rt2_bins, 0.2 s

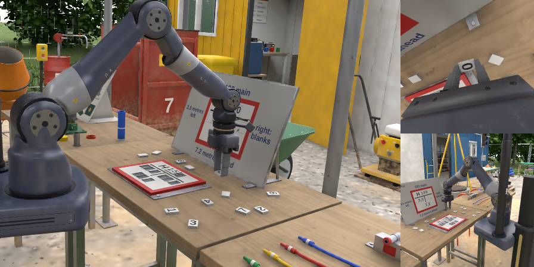R 586 114 56, 1 0 -100, 15 -99 0, 35. Base. Camera 70 -1060 486, 34 91 -24, 94 -34 6

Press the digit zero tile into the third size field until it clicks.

0 112 141 133 128 128 196 252 128 128 128
